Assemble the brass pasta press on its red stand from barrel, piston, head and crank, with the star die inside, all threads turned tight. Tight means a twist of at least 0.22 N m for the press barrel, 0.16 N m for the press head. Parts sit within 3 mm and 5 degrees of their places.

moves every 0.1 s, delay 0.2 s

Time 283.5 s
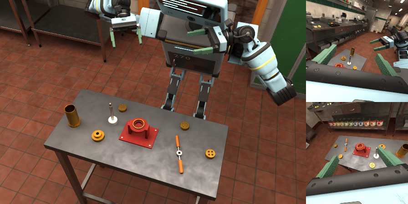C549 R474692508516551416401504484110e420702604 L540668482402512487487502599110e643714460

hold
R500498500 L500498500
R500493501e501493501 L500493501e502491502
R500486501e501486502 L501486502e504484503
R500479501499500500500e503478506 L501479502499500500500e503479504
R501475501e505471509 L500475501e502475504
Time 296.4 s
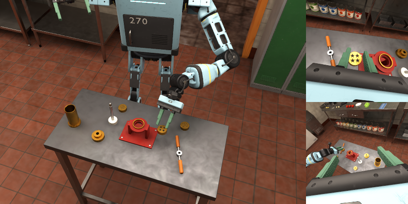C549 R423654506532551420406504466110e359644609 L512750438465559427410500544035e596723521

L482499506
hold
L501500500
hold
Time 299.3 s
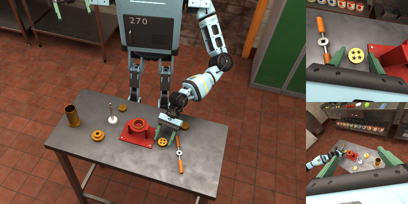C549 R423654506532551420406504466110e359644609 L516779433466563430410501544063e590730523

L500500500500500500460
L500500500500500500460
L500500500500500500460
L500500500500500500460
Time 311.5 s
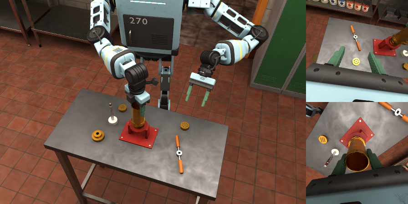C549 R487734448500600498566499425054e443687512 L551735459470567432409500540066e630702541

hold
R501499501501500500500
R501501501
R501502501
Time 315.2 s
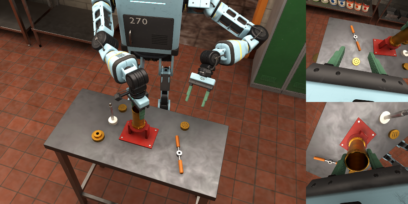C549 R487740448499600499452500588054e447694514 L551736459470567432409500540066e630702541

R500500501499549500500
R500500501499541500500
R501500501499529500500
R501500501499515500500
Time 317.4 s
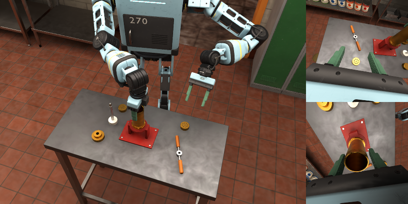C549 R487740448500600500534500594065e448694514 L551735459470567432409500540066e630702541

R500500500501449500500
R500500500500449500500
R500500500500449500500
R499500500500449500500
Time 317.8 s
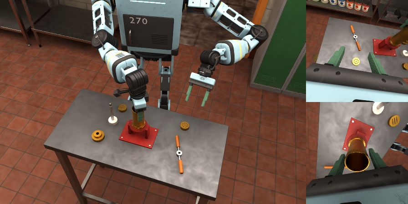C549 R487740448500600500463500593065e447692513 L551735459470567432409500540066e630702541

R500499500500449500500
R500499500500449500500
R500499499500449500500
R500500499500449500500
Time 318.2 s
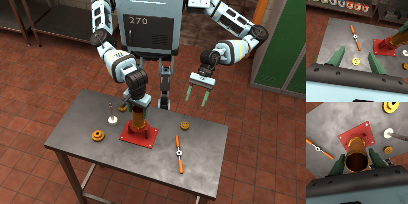C549 R487740448500600500408500540065e446691513 L551735459470567432409500540066e630702541

R500500500500450500500
R500500500500450500500e499501500
R500499500500449500500
R500500500501449500500
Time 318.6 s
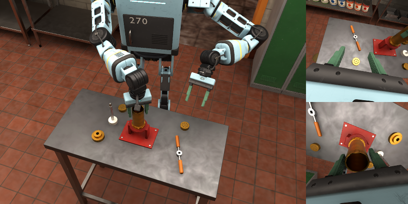C549 R487740448500600500407500464065e445689513 L551735459470567432409500540066e630702541

R499500500500449500500
R500500500500449500500
R500500500500449500500
R501499500500449500500
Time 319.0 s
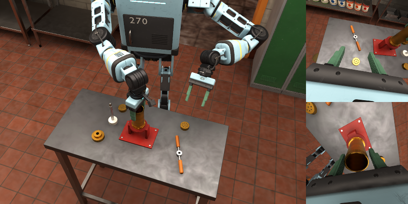C549 R487740448500600500459500409065e444689512 L551735459470567432409500540066e630702541

R500500500500449500500
R500500500501449500500
R499500499501449500500
R500499500500449500500
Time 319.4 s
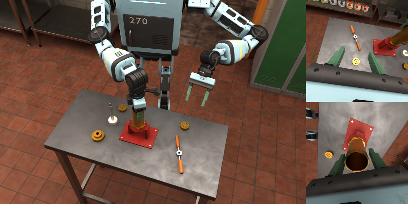C549 R487740448500600499535499406065e444687512 L551735459470567432409500540066e630702541

R500500500500449500500
R500500500500449500500
R501500500500451500500
R500500500500458500500
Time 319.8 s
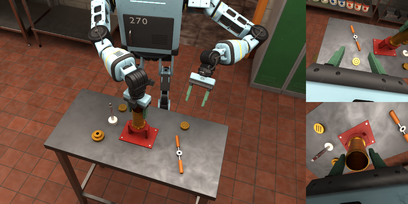C549 R487740448500600500591500458065e444686512 L551735459470567432409500540066e630702541

R500500500500468500460
R500499500500482500460
R500500500500494500460
R499500500500500500490
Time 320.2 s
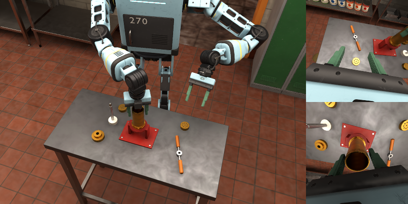C549 R487740448500600500598500520061e443685512 L551735459470567432409500540066e630702541

R499500500500503500490
R499500500500511500490e501504501
R499500500500522500500
R499500500500536500500
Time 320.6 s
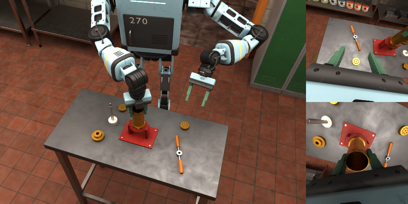C549 R487740448500600500597500524054e444685512 L551735459470567432409500540066e630702541

R499500500500546500500
R500500500500550500500
R500500500500551500500
R500500500500550500500
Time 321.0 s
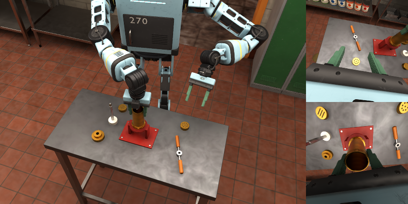C549 R487740448500600500597500474054e444686512 L551735459470567432409500540066e630702541

R500500500500550500500
R500500500500551500500
R500500499500551500500
R500500499500550500500
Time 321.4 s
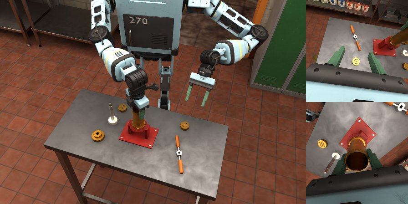C549 R487740448500600500551500414054e444687512 L551735459470567432409500540066e630702541

R500500499500550500500e502505501
R500500499500551500500
R501500499500551500500
R501500499500551500500
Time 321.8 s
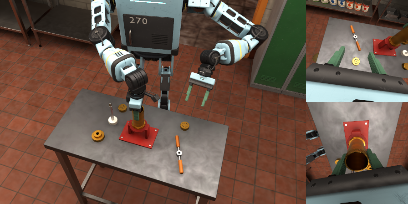C549 R487740448500600500477500403054e445688512 L551735459470567432409500540066e630702541

R500500499500551500500
R500500499500551500500
R500500498500551500500
R500500498500550500500
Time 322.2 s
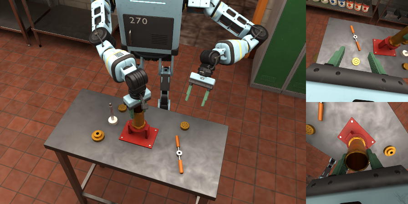C549 R487740448500600500415500448054e445689513 L551735459470567432409500540066e630702541

R500500498499550500500
R500500499499551500500e503506501
R500500499500551500500
R500500499500551500500
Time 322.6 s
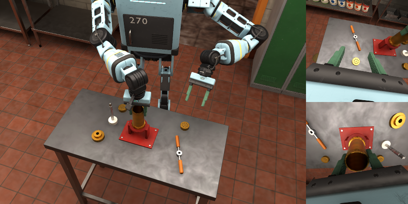C549 R487740448500600500402500522054e445690513 L551735459470567432409500540066e630702541

R500500499500550500500
R499500499500550500500
R499500499500551500500
R499500499500551500500
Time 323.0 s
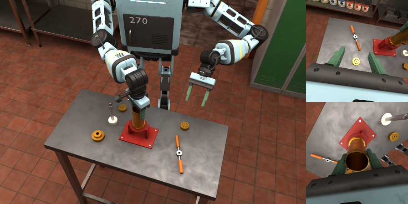C549 R487740448501600500446500584053e447692514 L551735459470567432409500540066e630702541

R499501500500549501500
R499501500500540500500
R499501500500529500500
R500501500500515500500
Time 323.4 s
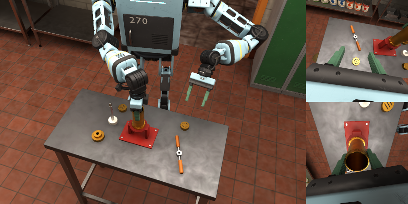C549 R487740448500600500519500598054e448693514 L551735459470567432409500540066e630702541

R500500500500505500500
hold
hold
R499500500500500500511
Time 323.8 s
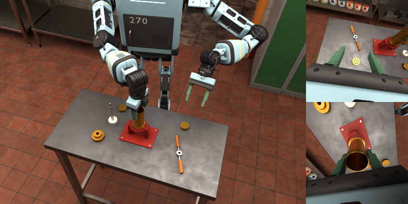C549 R487740448500600500545500589054e448693514 L551735459470567432409500540066e630702541

R499500500500499500500
R500500500500493500500
R501500500500484500500
R501500500500469500500
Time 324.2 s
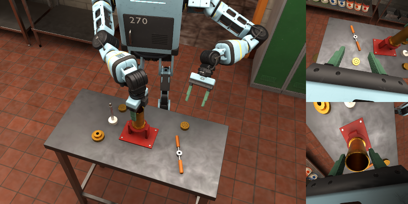C549 R487740448500600500545500589065e448693514 L551735459470567432409500540066e630702541

R500500500500456500500e499501499
R499500500500450500500
R500500500500449500500
R500498499500449500500
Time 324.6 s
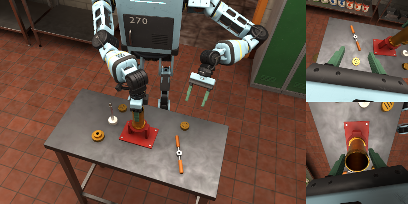C549 R487740448500600500502500600065e447693514 L551735459470567432409500540066e630702541

R500500500500449500500
R500500500500449500500
R500500500500449500500
R500500500500449500500
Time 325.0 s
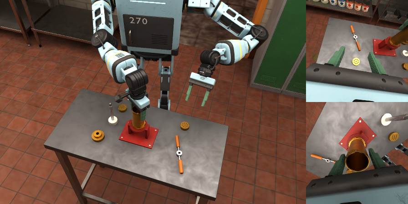C549 R487740448500600500431500572065e447692513 L551735459470567432409500540066e630702541

R500500500500449500500
R500499499500449500500
R500500500500449500500
R500500500500449500500
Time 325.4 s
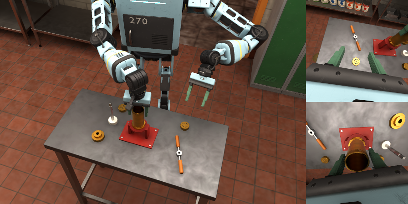C549 R487740448500600500400500502065e446690513 L551735459470567432409500540066e630702541

R500500500500449500500
R499499500500450500500
R500500500500450500500
R500500499501449500500e502500500
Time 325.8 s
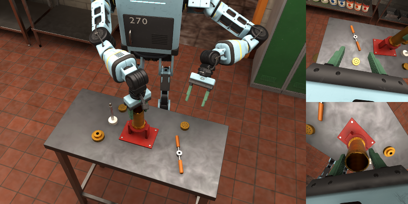C549 R487740448500600500427500431065e445689512 L551735459470567432409500540066e630702541

R500500500501449500500
R500500500500449500500
R500499499500449500500
R500500500500449500500
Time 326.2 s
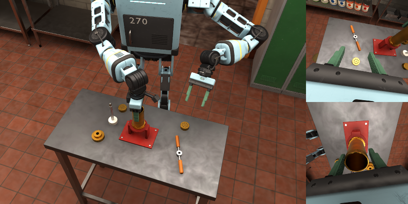C549 R487741448500600500496500400065e445688512 L551736459470567432409500540066e630702541

R500500500500449500500
R499500500500449500500
R500500500500449500500
R500500500500449500500
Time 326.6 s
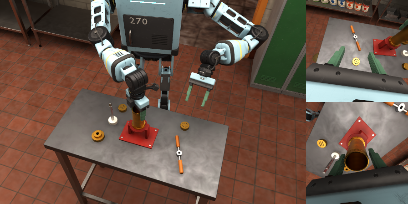C549 R487740448500600500568500426065e444687512 L551735459470567432409500540066e630702541

R500500500501451500500
R500500500500458500500
R501500500500468500460
R500500500500482501460
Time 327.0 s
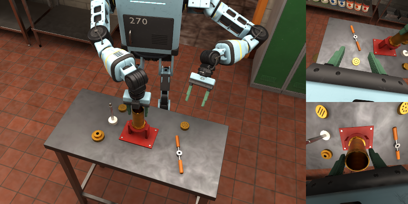C549 R487740448500600500600500494065e443686512 L551735459470567432409500540066e630702541

R500499500500494500460
R499500500500499500490
R499500500500503500490
R499500500500512500490
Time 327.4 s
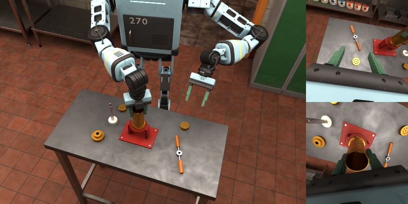C549 R487740448500600500597500526053e443685512 L551735459470567432409500540066e630702541

R499500500500522500500
R499500500500535500500
R499500500500546500500e502504501
R500500500500550500500
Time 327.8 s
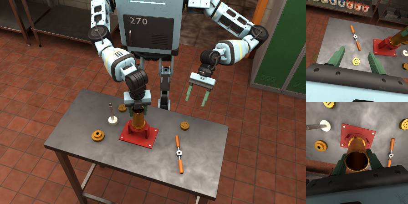C549 R487740448500600500600500508053e443686512 L551735459470567432409500540066e630702541

R500500500500551500500
R500500500500551500500
R500500500500551500500
R500500500500550500500
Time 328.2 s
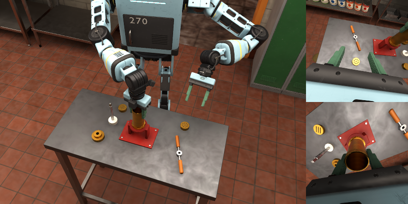C549 R487740448500600500579500439053e444687512 L551735459470567432409500540066e630702541

R501500500500550500500
R501500499500551500500
R501500499500551500500
R501500499500550500500e503505501
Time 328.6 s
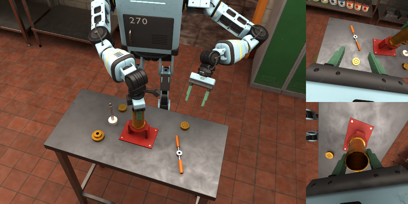C549 R487741448500600500514500401053e444688512 L551735459470567432409500540066e630702541

R501500499500550500500
R501500499500551500500
R501500498500551500500
R501500498500551500500
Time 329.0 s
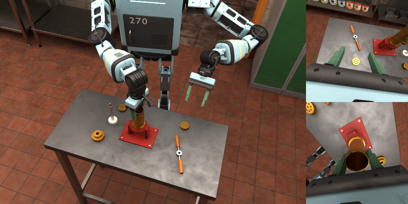C549 R487741448500600500441500419053e444689512 L551735459470567432409500540066e630702541

R501500498500551500500
R500500498500550500500
R500500498500550500500
R500500498500551500500
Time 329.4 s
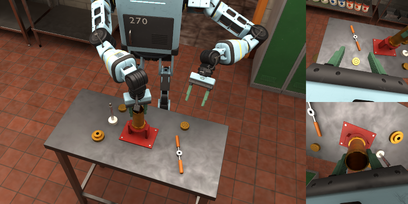C549 R487741448500600500401500484053e445690513 L551735459470567432409500540066e630702541

R500500498500551500500e505504502
R500500498500551500500
R499500498500551500500
R499500499500551501500
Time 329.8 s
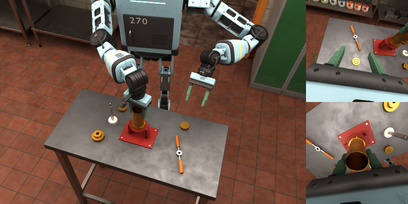C549 R487741448501600500418500557053e446692513 L551735459470567432409500540066e630702541

R499500499500550501500
R499500499500550501500
R499500500500549501500
R499500500500540501500
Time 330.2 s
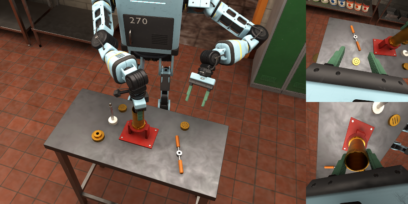C549 R487741448501600500482500598053e447693514 L551735459470567432409500540066e630702541

R499500500500529501500
R499500500500516500500
hold
hold
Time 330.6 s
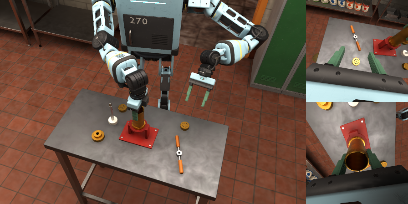C549 R487741448501600500541500591053e448694514 L551735459470567432409500540066e630702541

R499500500500500500512
R499500500500499500500
R499500501500493500500
R501500501500483500500
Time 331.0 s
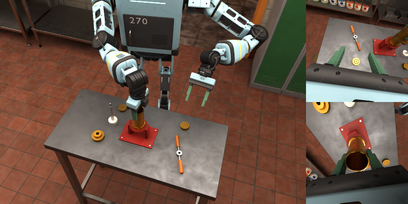C549 R487741448501600500546500589055e448694514 L551735459470567432409500540066e630702541

R501500500500469500500
R500500499500456500500
R499500500500450500500
R500500500500449500500
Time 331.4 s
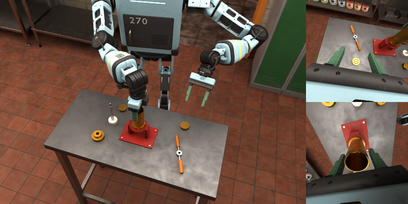C549 R487741448500600500521500598065e447693514 L551735459470567432409500540066e630702541

R500499499500449500500e501499500
R500499500500449500500
R500501500500449500500
R500500499500449500500
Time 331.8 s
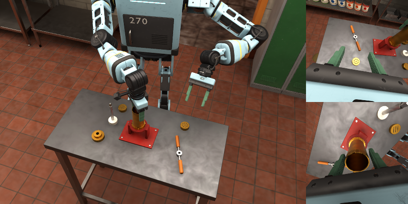C549 R487741448500600500446500584065e446692513 L551735459470567432409500540066e630702541

R500500500500449500500
R500499500500449500500
R500499500500449500500
R500500500500449500500
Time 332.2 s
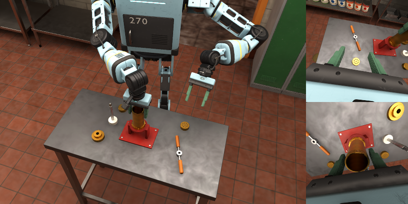C549 R487741448500600500402500522065e446691513 L551735459470567432409500540066e630702541

R500500500500449500500
R500500500500449500500
R500500499500450500500
R500500499500450500500
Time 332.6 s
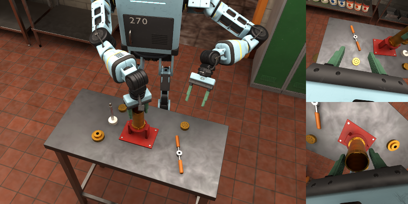C549 R487741448500600500415500447065e445689513 L551735459470567432409500540066e630702541

R500499500500449500500
R499500500500449500500
R500500500500449500500
R500500500501449500500
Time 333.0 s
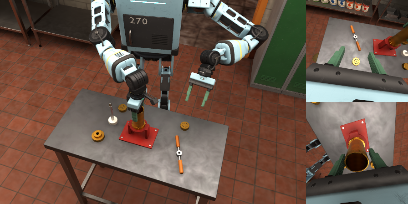C549 R487741448500600500477500403065e444688512 L551735459470567432409500540066e630702541

R500499500501449500500
R501499500500449500500e500501500
R500500500500449500500
R500501500500449500500
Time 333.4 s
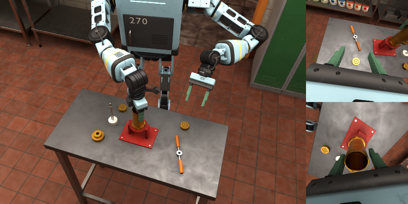C549 R487741448500600500552500415065e444687512 L551735459470567432409500540066e630702541

R500499499500449500500
R500500500500451500500
R500500501500458500500
R499500500500468500460
